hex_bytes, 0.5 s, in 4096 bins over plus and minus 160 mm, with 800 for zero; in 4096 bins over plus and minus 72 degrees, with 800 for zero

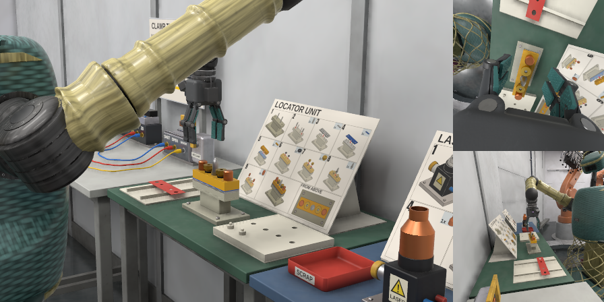R -58 323 1678, 0 100 0, 85 0 53, 71. Camera 520, 0 21 98, 100 0 0

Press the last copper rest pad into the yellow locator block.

5867F95BC8008007FF604
